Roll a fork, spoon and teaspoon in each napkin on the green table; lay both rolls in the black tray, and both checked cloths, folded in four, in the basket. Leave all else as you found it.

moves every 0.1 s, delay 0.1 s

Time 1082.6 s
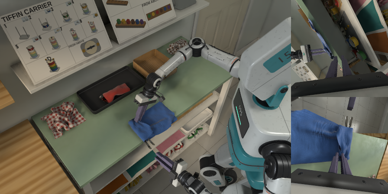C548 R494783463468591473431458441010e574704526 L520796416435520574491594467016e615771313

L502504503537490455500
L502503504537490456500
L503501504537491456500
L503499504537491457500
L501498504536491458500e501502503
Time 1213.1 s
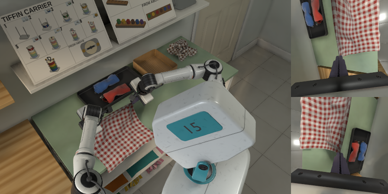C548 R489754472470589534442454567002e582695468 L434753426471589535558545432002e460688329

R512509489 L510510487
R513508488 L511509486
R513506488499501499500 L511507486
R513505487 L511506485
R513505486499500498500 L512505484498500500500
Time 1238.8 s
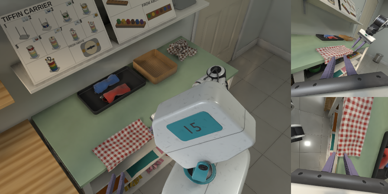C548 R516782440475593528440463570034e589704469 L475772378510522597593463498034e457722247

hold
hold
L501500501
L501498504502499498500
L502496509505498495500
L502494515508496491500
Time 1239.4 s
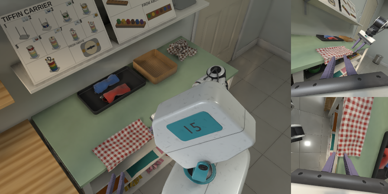C548 R516782440475593528440463570034e589704469 L475771379510520597592461498034e457722247

L502492520510494487500
L500491523513492483500e496524525
L497491525515489480500e497528530
L495494524516486478500e502535532
L491497521516483476500e508540533
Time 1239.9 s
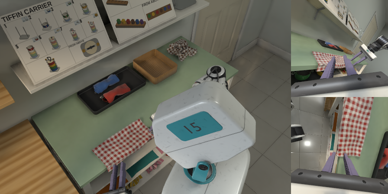C548 R516782440475593528440463570034e589704469 L475767390500497600579438499034e455734259

L488503517515480475500e514542534
L486511511514478474500e520543534
L487518504513477474500e525542532
L490524497511476476500e529539530
L493528492508476477500e532534528
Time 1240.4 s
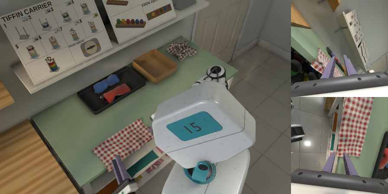C548 R516782440475593528440463570034e589704469 L469770398457480588541409500034e464756277

L498529489505477479500e532529524
L502528486503480483500e530524520
L505525486501483486500e525518516
L505518489501487490500e520512512
L504511493500492494500e513507507
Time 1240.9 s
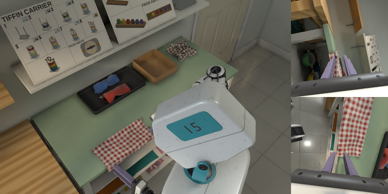C548 R516782440475593528440463570034e589704469 L469786392422495562506400500034e480771289

L502506496500497497500e505503503
L500502499500499499500
hold
hold
hold
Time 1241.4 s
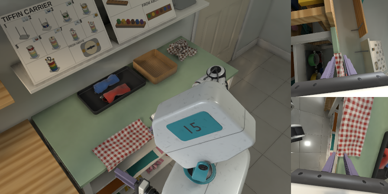C548 R516782440475593528440463570034e589704469 L470789390417500556500400500034e484773291

hold
R497498500500498499500
R493494499500495497500 L500500500500500500503
R487490498500492496500
R482487498500489495500
R478484497500486493500
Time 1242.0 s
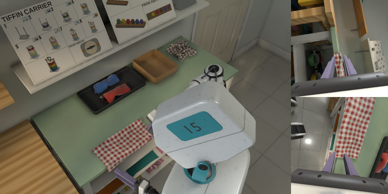C548 R512779440477594526432465564034e586703469 L470789390417500556500400500036e484773291

R476483497500484493497
R475485496500484493500
R475489495499484494500
R473494494499484494500
R472499494500484495500e471492494
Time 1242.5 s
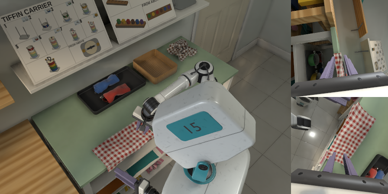C548 R498771438483597519412476541031e572697468 L470789390417500556500400500037e484773291

R471501493500484495500
R471501493499484495500 L499501501
R471501492499484495500
R472501493499484495500 L500500501500500500503
R472501493499483496500
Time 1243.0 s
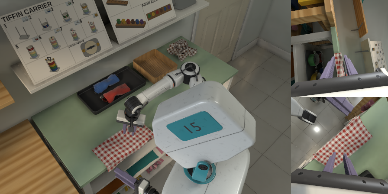C548 R483771434489598514402487512031e555695464 L469789390417500556500400500037e484773291

R471500493499483496500 L500500500
R471501493499484495500
R472501493500484495500 L499501500
R472501493500484496500
R473501492499484496500
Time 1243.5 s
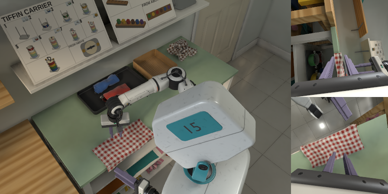C548 R467772430495599509402497481031e540696456 L469789390417500556500400500040e484773292

R475503492499485496500
R477505493499487497500 L499500501
R480508493499489497500
R482509492499489498500 L500500500500500500503
R483509491499490499500 L500500500
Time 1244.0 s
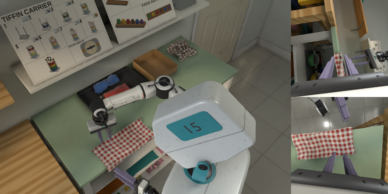C548 R454775426501600506410503457031e526699446 L469789390417500556500400500040e484773292

R483510492499490499500
R483510492499490498500
R484510492499491498500 L499501500
R485509492500492499500
R487509493500493499500
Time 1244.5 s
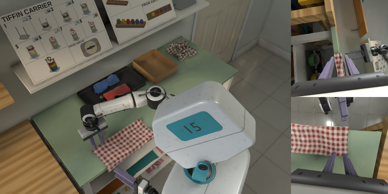C548 R445780421504600504420505441031e517704435 L469789390417500556500400500043e484773292

R490509496500494499500
R494509498
R497508499500499500500
R498507499
R499505500
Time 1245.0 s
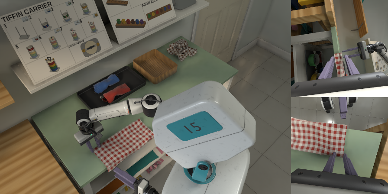C548 R441785419505600504424506435031e512708427 L469789390417500556500400500043e484773292

R500504500
L500500501
hold
hold
hold
L498501501500500500503
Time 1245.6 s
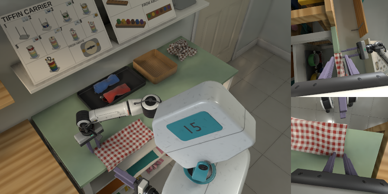C548 R441786419505600504424506435031e512709426 L469789391417500556500400500043e484773292

L497501502500500500505
R499501499 L495501504
L493502505500500500507
R499502499 L493503506
L493502506
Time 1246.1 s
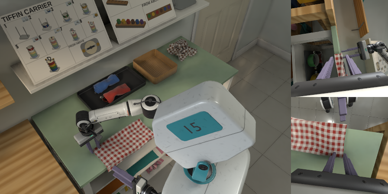C548 R441786419505600504424506435031e512709426 L466790392417500556500400500050e483773293

R499502499500500500497 L494501505
R499502500500500500509 L494500504
R500502500 L494500504
R500502500 L494500504
R500502500 L495500504
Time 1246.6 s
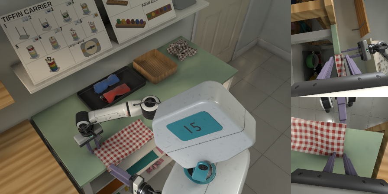C548 R441787419505600504424506435031e511710425 L463791395417500556500400500050e483772294

R500502500 L495500503
L496500503
R500501500 L497500502
hold
hold
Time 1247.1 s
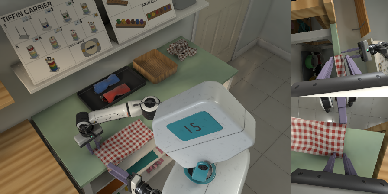C548 R441788419505600504424506435030e511710425 L461791397417500556500400500050e482771295

hold
L500500500500500500492
L500499500500500500484
L500498500
L500498500500500500476
L500498500
L500498499500500500490
L500498499500500500490
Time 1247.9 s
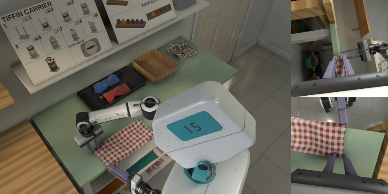C548 R441788419505600504424506435030e511710425 L461790397417500556500400500026e482771295

L500498500500500500492
L500498500500500500492
L500499500500500500503
hold
L500500500500500500495
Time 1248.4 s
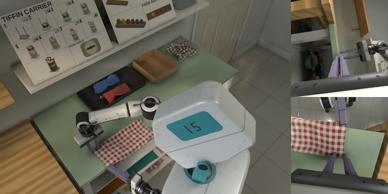C548 R441788419505600504424506435030e511710425 L461789396417500556500400500007e481771294

hold
L500499500500500500495
L500499500500500500495
L500500500
hold
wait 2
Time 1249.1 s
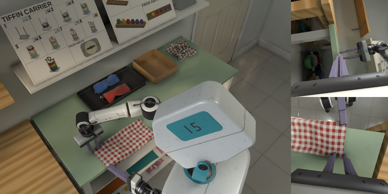C548 R441788419505600504424506435030e511710425 L461789396417500556500400500003e481771294

hold
hold
hold
R500501500
hold
R500502500
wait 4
R500501500
R500502500
R500503500
hold
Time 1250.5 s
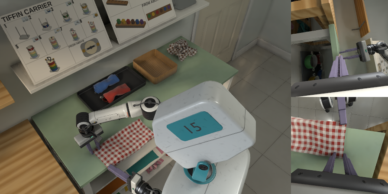C548 R441789419504600504424506435030e511710425 L461789396417500556500400500003e481771294

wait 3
R501503500500500500494
R501503501
R502503502500500499490
R503503502
R503503502501500499494
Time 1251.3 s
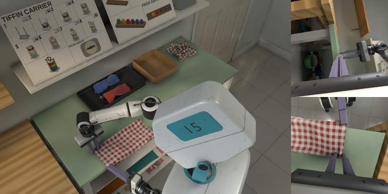C548 R441789419504600504424506435021e512710425 L461789396417500556500400500003e481771294

R503503503
R503504504501500499493
R503503504
R502503505
hold
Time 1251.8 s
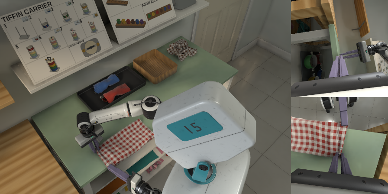C548 R442789419506600504424507435011e512710426 L461789396417500556500400500003e481771294

R500500500500500500500 L500500500
hold
R500501501500500500503
R500501501
hold
hold
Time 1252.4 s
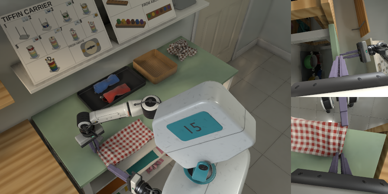C548 R442789419506600504424507435010e512710426 L461789397417500556500400500003e481771295

R500501501500500500497
R500502500
hold
R500503500
hold
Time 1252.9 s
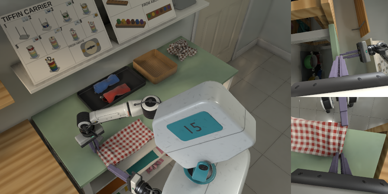C548 R442789419506600504424507435005e512710426 L461789397417500556500400500003e481771295

hold
hold
hold
hold
hold
R500504501
hold
hold
hold
hold
hold
hold
R500503501
hold
R500504501
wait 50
R500502501 L500500500499500502500
R500500502500500501500 L501499501497500504500
R501497502499500502500 L502497502494500506500
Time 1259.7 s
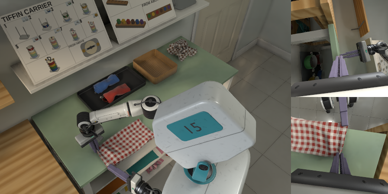C548 R442789419506600504424507435005e512710426 L461788397417499556502400501003e481771295

R502493503499500502495 L503496502492500509500
R502489504498500503500 L503495502490500511500
R503488504498500503500 L503494503489500513500
R505487506498500503500 L504493504488500514500
R507487506498500503500 L504493504488500514500
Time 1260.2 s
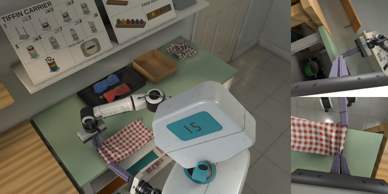C548 R443784421501600501424501435002e516707433 L462786398418492557522404519003e481770297

R508488507498500502500 L504493504488500513500e496496508
R509489508498500501500 L505493504488500513500e495495508
R509489508498500501500 L505493504489500514500
R509488509498500502500 L505493504489500514500
R509488509 L506493504488499513500
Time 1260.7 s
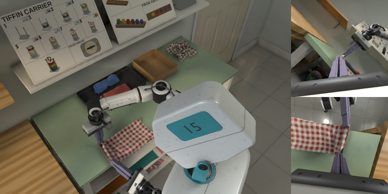C548 R448777425497600497424496435002e523704443 L465782401421484560545420538003e479768300

R508489508499500501500 L506493504489500512500
R505494506499500501500 L504496503493500508500
R501498503
L501501499
hold
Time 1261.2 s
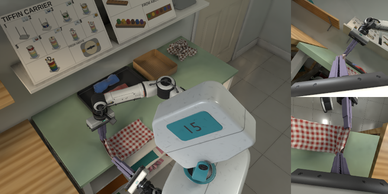C548 R451774428495600495424493435002e528702448 L466779402424481562556433549003e478767302

hold
hold
R503495505500500501500 L504497501495500505500
R507490509499500502500 L507494504490500511500
R509488510 L509492506488500513500
R509488510499500502500 L509491506488500513500e494493507
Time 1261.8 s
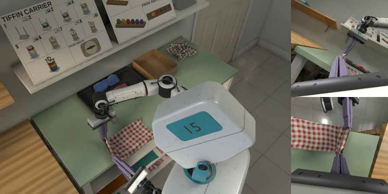C548 R453772429494600495425492435002e530701450 L468778403426479563562442553003e477766303

R508488510499500502500 L510489506489500513500
R508488511498500502500 L511488508489500513500
R509488510 L513487509488500513500
R509488510499501502500 L514485510489500513500
R509489510499501502500 L514485510490500511500
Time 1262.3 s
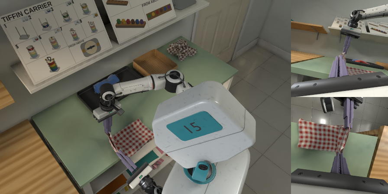C548 R458766433491599492425488435002e538699455 L473771408431475568573472563003e474763307

R509489510499500502500 L514485511491500510500
R509489509499500502500 L514485511492500509500
R509489509498500501500 L514485511493500508500e498493513
R509491509498500501500 L514486511494500506500
R509493509499500502500 L514487512495500506500
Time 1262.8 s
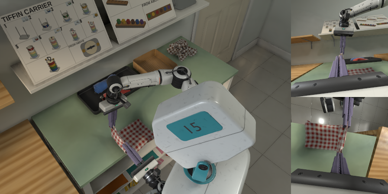C548 R463760438487599489425483436002e546697460 L480762414436474572575497566003e473760313

R510496509499500502500 L514490512495500506500
R511499509498500502500 L514494512495501505500
R511503509 L514500513495501505500
R510505509498500501500 L515505513496500505500
R510507509498500502500 L515509513496500505500
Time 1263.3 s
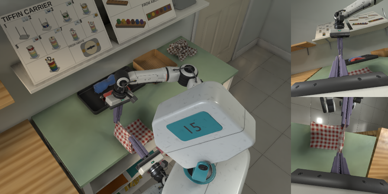C548 R469758443484598487426479436002e554698464 L488758421439474575575511565003e476758320

R511508509498500502500 L515511513495500506500
R511509509498500502500 L514513512494500507500
R509509508498500502500 L514514511493500507500e510499511
R509510508498499502500 L513515512492500508500
R509510508499500502500 L513515512492500509500
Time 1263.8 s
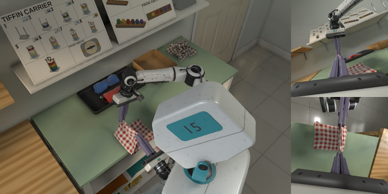C548 R475763448480597483427474437002e563701467 L496765428442475577573527563003e483759326

R509511508499500502500 L513516511492501509500
R509512508499500502500 L512515510491501509500
R509511509498500502500 L511514509490500511500e508504502
R509511509 L511512508489500512500e509506499
R508511508499500501500 L510511507489500512500e505503500
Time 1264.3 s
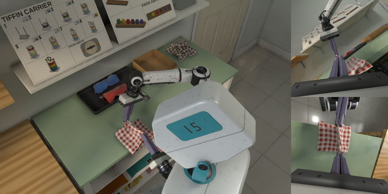C548 R480769453477595481428470438002e571705468 L503773434447477581565550557003e489760330

R508511508499500502500 L509510507488501513500e502500502
R509511508498500502500 L509509507488501513500e502502500
R509510508498500502500 L509509507488500513500e504504498
R509511508 L509509506488500514500e503502500
R509511508499500502500 L508508506488500514500e501499502
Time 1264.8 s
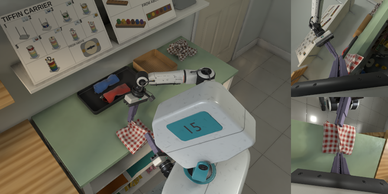C548 R485775457475594478429466438002e577708469 L508778438451483586550575543003e491762330

R509511509 L507508506488500513500e502500500
R509510508499500501500 L507507505488501512500e503503497
R505506505 L504504503493501508500e502503497
L501501501498500503500
R500500500 L500500500
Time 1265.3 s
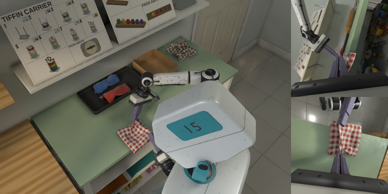C548 R489780461473593476430464439002e582709469 L511782441455489589531591527003e493763330

hold
hold
hold
R504505503500500501500 L502503502495500506500
R508509507499500501500 L505505504490500512500
R510511508 L506506505488500513500e501500502
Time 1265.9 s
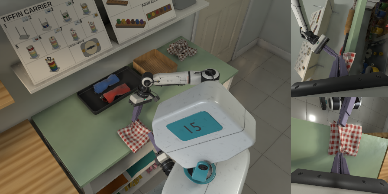C548 R490781461472593477430464439002e583709469 L511782441455490589527593524003e493763330

R508510508 L505506504488500513500e503503498
R507509507 L505505503489500512500e503502499
R506507505 L504504503491500510500e503502499
R504505504 L503503503493500507500e503502500
R503503503 L501502502496500505500
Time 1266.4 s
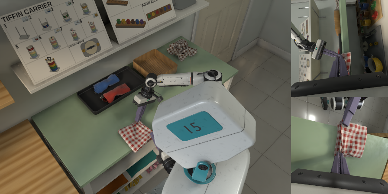C548 R494786465472593476430463439002e586711469 L514785443456498590504600504003e495763330

L501501501
hold
hold
R501502500500501500500 L500500500499500500500
R501502500500501500510 L500500500499500500504
